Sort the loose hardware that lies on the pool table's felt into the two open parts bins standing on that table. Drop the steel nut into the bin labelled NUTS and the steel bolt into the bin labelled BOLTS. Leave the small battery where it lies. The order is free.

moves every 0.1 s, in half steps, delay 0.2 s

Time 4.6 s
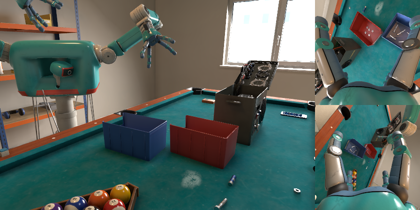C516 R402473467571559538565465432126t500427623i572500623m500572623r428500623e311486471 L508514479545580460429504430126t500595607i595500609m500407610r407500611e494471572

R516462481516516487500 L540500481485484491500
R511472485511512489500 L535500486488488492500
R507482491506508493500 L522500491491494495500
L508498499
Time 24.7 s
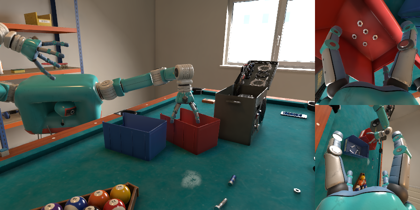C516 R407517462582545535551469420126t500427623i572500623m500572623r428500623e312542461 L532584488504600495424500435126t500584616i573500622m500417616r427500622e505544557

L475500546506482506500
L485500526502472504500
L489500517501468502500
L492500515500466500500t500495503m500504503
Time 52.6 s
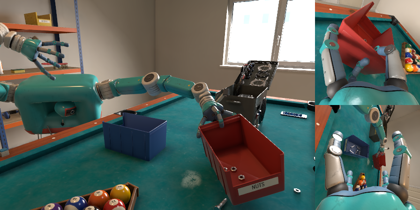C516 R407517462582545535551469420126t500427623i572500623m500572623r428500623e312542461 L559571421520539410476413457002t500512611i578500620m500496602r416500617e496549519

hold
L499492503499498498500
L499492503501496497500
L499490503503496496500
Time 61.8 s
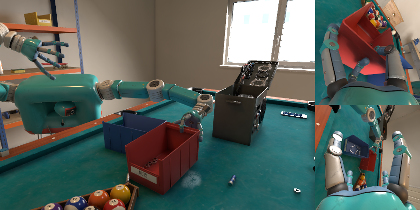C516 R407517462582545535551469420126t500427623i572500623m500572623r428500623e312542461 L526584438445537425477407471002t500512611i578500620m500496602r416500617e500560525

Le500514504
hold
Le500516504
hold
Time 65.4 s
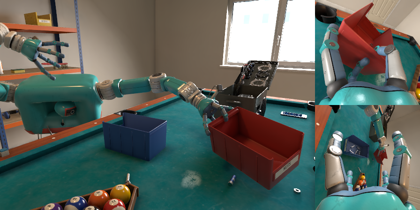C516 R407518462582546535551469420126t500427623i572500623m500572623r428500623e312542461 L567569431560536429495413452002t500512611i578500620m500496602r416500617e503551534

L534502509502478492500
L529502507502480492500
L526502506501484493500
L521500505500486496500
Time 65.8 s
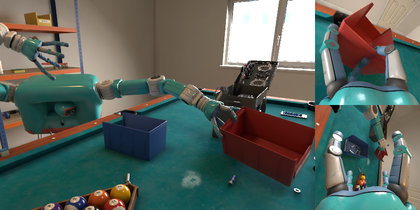C516 R407518462582546535551469420126t500427623i572500623m500572623r428500623e312542461 L575571433573535441499415448002t500512611i578500620m500496602r416500617e501554527

L517500507500488496500
L514498504500492496500
L511496503501494493500
hold
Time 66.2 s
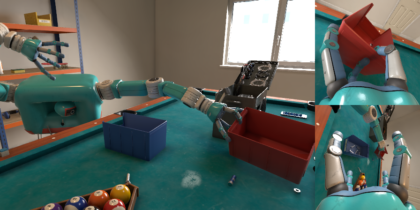C516 R407517462582546535551469420126t500427623i572500623m500572623r428500623e312542461 L579573434578534448502415447002t500512611i578500620m500496602r416500617e499555522

hold
L499494503t500493494r505500503
hold
L501496502498500496500
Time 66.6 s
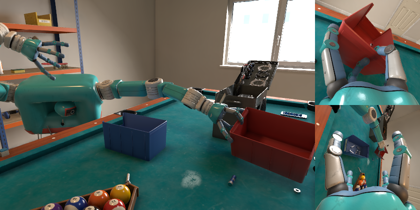C516 R407517462582546535551469420126t500427623i572500623m500572623r428500623e312542461 L580573434579533449501416446002t500512611i578500620m500496602r416500617e498556522

L499506498498498496500
L497516495
L496520493
L494516494
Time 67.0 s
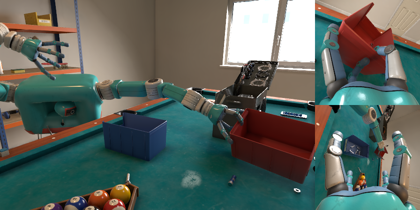C516 R407517462582546535551469420126t500427623i572500623m500572623r428500623e312542461 L580575433580533450501416446002t500512611i578500620m500496602r415500617e498557521

L492506493498502496500
L493498495498506496500
L497496499499510498500
L499494503499514498500
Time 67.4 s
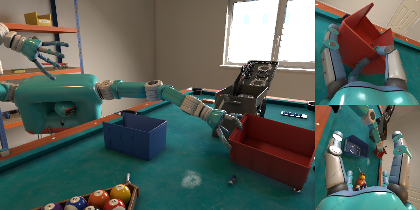C516 R407518462582545535551469420126t500427623i572500623m500572623r428500623e312542461 L578578431579532448500415447002t500511611i578500620m500496602r415500617e498558520

L498494501499514498500
L496494502499514498500
L497494504497514499500
L499494503497514499500
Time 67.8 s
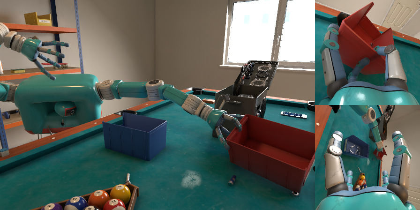C516 R407518462582545535551469420126t500427623i572500623m500572623r428500623e312542461 L578578431574533441495416446002t500511611i578500620m500496602r415500617e499558523

L499494503499514498500
L499494503499512498500
L499492503497510499500
L502492504497508499500
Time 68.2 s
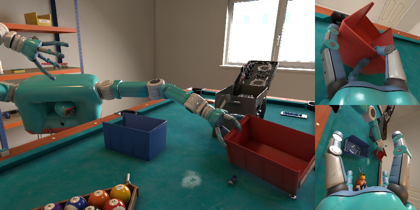C516 R407517462582546535551469420126t500427623i572500623m500572623r428500623e312542461 L578578431568533434489416447002t500511611i578500620m500496602r415500617e501558526

hold
hold
hold
L493492490501496497500
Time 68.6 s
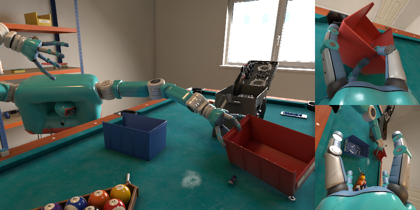C516 R407518462582546535551469420126t500427623i572500623m500572623r428500623e312542461 L578578431565533432488416448002t500511611i578500620m500496602r415500617e501558527

L488488482503492494500
L489488481503498494500
L495492487502504495500
L500492491502510495500
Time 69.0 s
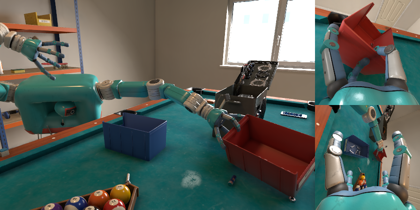C516 R407518462582545535551469420126t500427623i572500623m500572623r428500623e312542461 L576578428568533434487417445002t500511611i578500620m500496602r415500617e499558523

L500492491500512496500
L498492492501512497500
L496492493501512497500
L495486491499512498500
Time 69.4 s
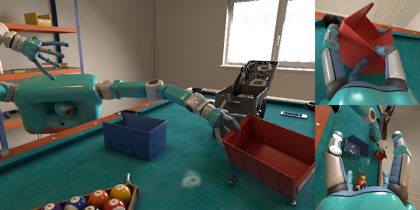C516 R407518462582546535551469420126t500427623i572500623m500572623r428500623e312542461 L576577426563534430482419444002t500511611i578500620m500496602r415500617e498558521

L491486487500512500500
L486484487503508501500
L483482486503504501500
L486482487503502501500
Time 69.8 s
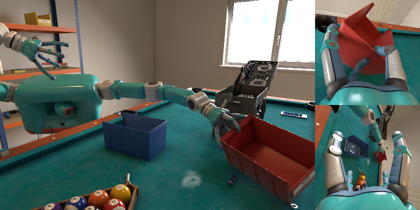C516 R407518462582546535551469420126t500427623i572500623m500572623r428500623e312542461 L574576423558536426478420444002t500511611i578500620m500496602r415500617e497559518

L491486491
L494490497
L498492501499500498500
hold
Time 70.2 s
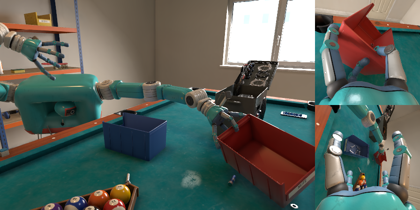C516 R407518462582545535551469420126t500427623i572500623m500572623r428500623e312542461 L571574421556538427479421443002t500511611i578500620m500496602r415500616e495558516

hold
L499480507496496500500
L498470513493494499500
L500470516493490499500
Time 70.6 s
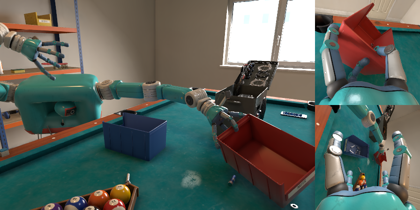C516 R407518462582546535551469420126t500427623i572500623m500572623r428500623e312542461 L571573422558538428480421442002t500511611i578500620m500496602r415500616e495557516

L504482516493486499500
Re500500500 L507492517493482499500e503482510
L506496515493480499500
L506498515492480498500
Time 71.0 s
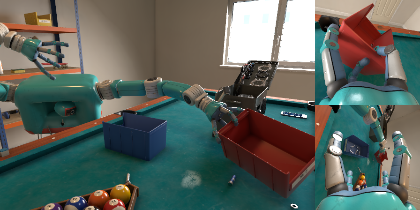C516 R407518462582546535551469420126t500427623i572500623m500572623r428500623e312542461 L572570424564536432486419443002t500511611i578500620m500496602r415500616e497553520

L508500514494480497500
L508498511495484498500
L505496509495486498500
L502496508495488498500
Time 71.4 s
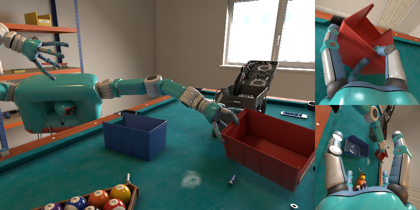C516 R407518462582545535551469420126t500427623i572500623m500572623r428500623e312542461 L574571427573534440493417445002t500511611i578500620m500496602r415500616e497552521

L503496505496492497500
hold
hold
Re500500500 L499492503e499498498
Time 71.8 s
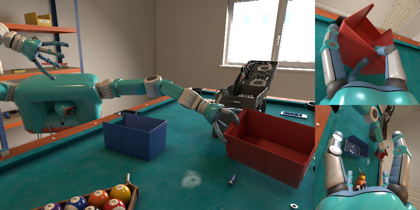C516 R407518462582545535551469420126t500427623i572500623m500572623r428500623e312542461 L574572428576533444496416446002t500511611i578500620m500496602r415500616e497553520

R499494503 Le502500499
Re503502501 L499490503e502504499
R498492505e507506501 Le503512501
Re510510501 Le504518500
